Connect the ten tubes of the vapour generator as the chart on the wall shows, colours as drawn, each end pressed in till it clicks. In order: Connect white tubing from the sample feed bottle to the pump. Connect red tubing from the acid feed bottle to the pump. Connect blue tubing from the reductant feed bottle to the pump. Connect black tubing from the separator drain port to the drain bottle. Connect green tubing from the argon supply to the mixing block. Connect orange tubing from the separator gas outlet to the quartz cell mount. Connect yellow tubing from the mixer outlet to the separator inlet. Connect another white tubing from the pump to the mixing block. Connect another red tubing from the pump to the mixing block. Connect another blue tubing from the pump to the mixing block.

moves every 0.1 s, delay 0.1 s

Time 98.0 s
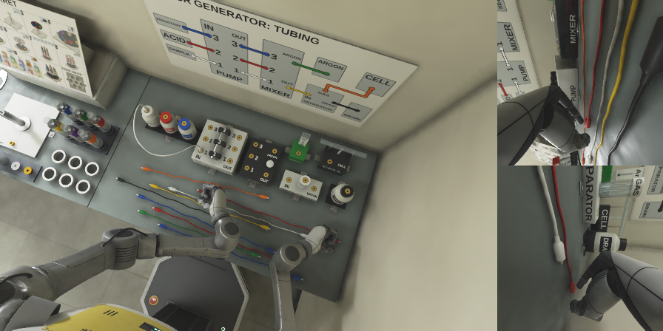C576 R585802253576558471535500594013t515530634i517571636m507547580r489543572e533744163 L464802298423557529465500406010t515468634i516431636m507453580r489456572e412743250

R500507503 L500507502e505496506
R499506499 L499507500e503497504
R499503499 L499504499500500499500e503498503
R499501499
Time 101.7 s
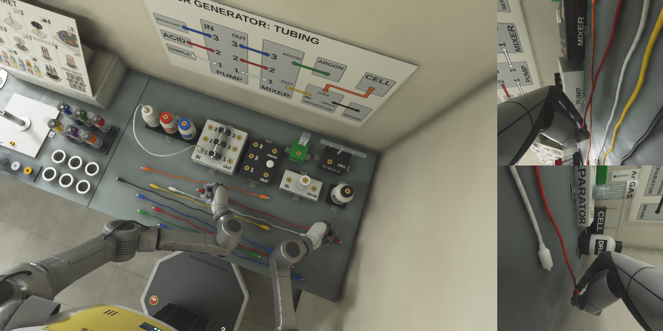C576 R585798255576558471535500594001t516538634i517561636m507549568r489546560e533744163 L465798299423557529465500406000t517461635i517438636m507451568r489453560e411742253

Lt501487496
Lt501487496
Lt501487496
R498495500 L499495500t501487496
R498488500500499501500 L499487500499500499500t501487496
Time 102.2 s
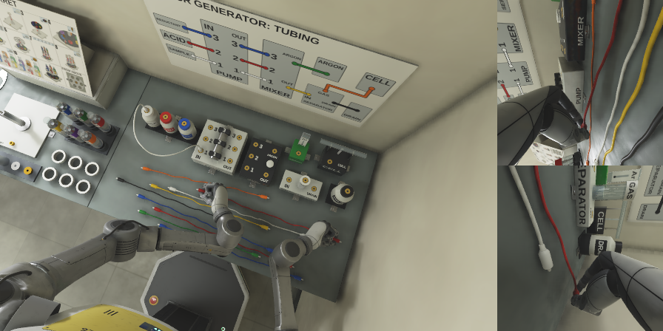C576 R585797255576558471535500594001t516538634i517561636m507549568r489546560e533744163 L465797299423557529465500406000t517461635i517438636m507451568r489453560e411742254

R495479502501499503500e506497496 L497479502499501497500t501487496
R491472505502499505500 L495471504498502495500t501487496
R484470511504498508500 L492465508497502491500t501484495i503515495
R476471518505497512500t502513496i502486495r500501500 L489459512496503487500t501482494i503518493e468497520
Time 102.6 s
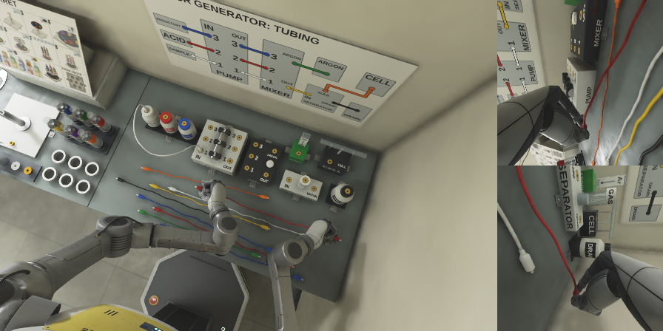C576 R581788258572565475533500594001t516538634i517561636m507549568r489546560e535743161 L464786301429565528463500407000t517461635i517438636m507451568r489453560e403742258

R469473523506496515500t502515495i502484494 L487456517495504484500t502480493i504520492e464495521
R465477526507495517500t503518494i503482493 L486455520494504483500t502478492i504522491e465494518
R464483527507496517500t503516495i503484494 L485456520494504483500t502475490i504524489e467493515
R463487528507496517500t502512497i502488496 L485456521494504483500t503474490i499525488e468492514
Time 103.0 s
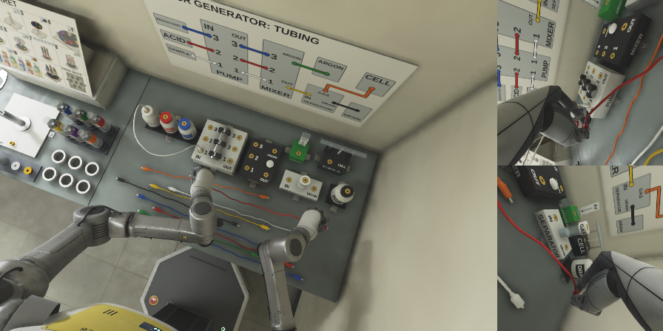C576 R566779269555582486527498596000t517538634i517561636m507549568r489546560e532745166 L459768309450583526457502410000t517460635i527440636m507451568r489453560e387740266

R462490529507496517500 L484456522494503483500t503475490e471492512
R461492530508497517500t502513496i502487495 L484457523495502483500t504474490e473492510
R461494531509498517500t503516494i503484494 L483463523496502483500t504474489i505524489e473493507
R461496531509499517500t502514495i502487495 L483473523497501482500t504474489e472495502
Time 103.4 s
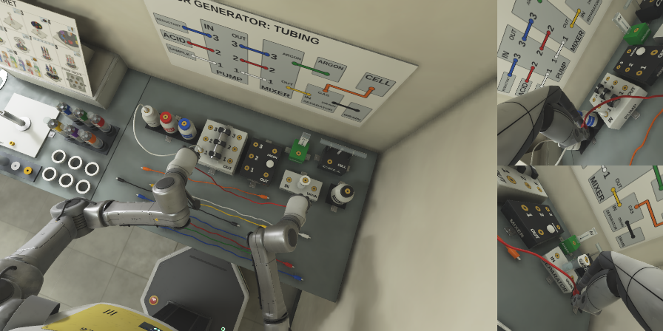C576 R548776283533594499524493597000t516538635i517561636m507549568r489547560e527747174 L454750319474594520454506411000t517461635i517439636m507451568r489453560e375736270

R460497532509500517500t502512496i502488496 L483483523497499482500t503477491i504521491e471497497
R460498532509501517500t502514496i502486495 L484492524496498482500t503475490i504523490
R460499531509501516500t503517494i503483493e490501520 L484498524496498482500t504474489i505524489
R460499531508501516500t503519493i503481492e500498520 L484499523496498482500t504474490
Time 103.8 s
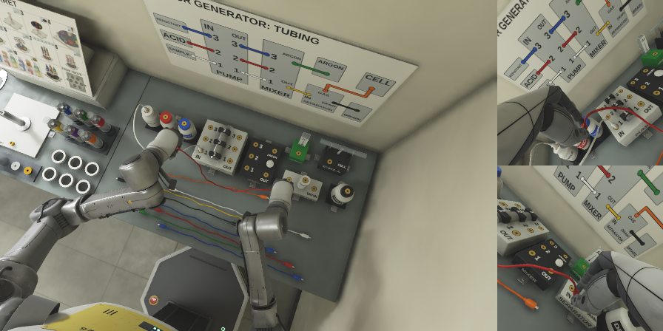C576 R530776298509599511527487595000t517538634i517561636m507549568r489547560e520749183 L448746329500599514458512410000t517461635i520439636m507451568r489453560e363735267

R461499532507501517500t503521492i504479491e505496522 L484500523495498483500t504474490
R461499532507502517500t503524491i504477490e506496523 L485501524494498484500t504474490
R461499532506502517500t504524490i503475489e504496524 L485501524494497484500t504474489
R461499532506502517500t504524490i498475488e505494525 L485500524494497484500t504474489
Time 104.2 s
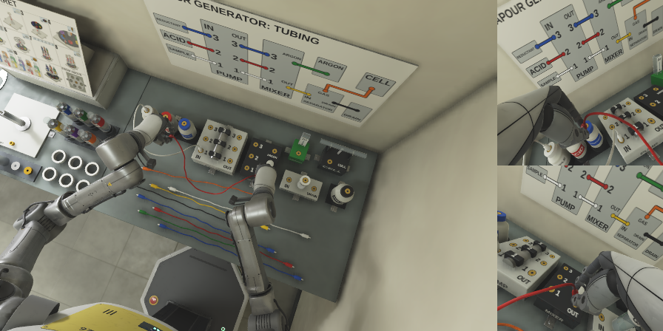C576 R511776313485597520533486593000t517539634i521561636m507548568r489547560e521748193 L442746340525597505465514407000t517461635i517439635m507451568r489453560e355734264

R461499532505502517500e509491527 L484500524494496484500t504474489
R462500532505503517500e510490529 L485500524493496484500t504474490
R462500532504503517500e508489531 L486500523492496485500t504474490
R461500532504503516500e505488533 L486500524492496486500t503476491i504522490
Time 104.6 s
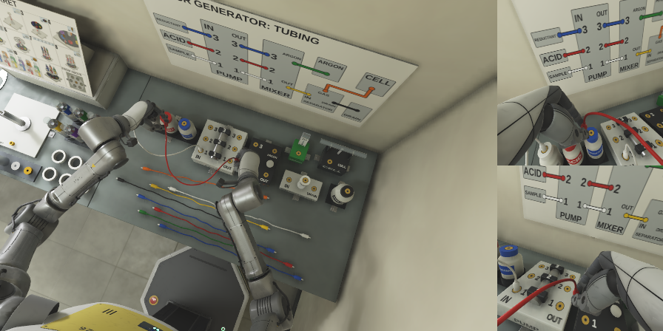C576 R493776328462589527540489591000t517539634i518561636m507548568r489547560e524744206 L436747350547588496473510404000t517461635i517439635m507451568r489453560e351732264

R461500532502503513500e498487536 L486501524493496489500t503478492i504520492
R461500532500503510500e482489537 L487501523494496493500t503481493i503517493
R464503530499503506500e470492534 L488507520496496497500t503479492i500520491
R470507525499503502500e468493529 L490520516497497500500t504476491i501522490
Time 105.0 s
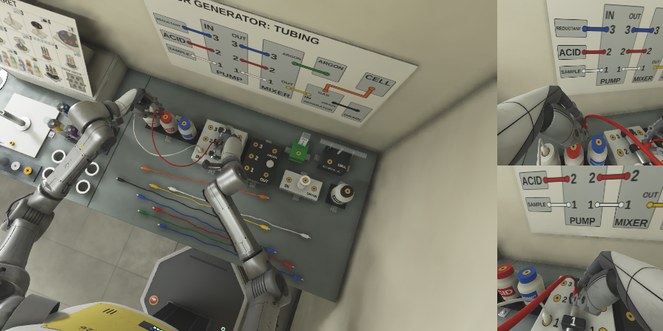C576 R475776342450582529545496589000t517539634i518561636m507548568r489547560e517739220 L431748361557582491479504402000t517461635i520439636m507451568r489453560e350730267

R478510518499503501500 L494529512498497501500t504479492i501520491
R486511511499502501500 L497532507t504476491i503522490
R492511506499501500500 L499529503500499501500t505474490i505524489
R495511503t505520492i503478491 L499524502500499501500
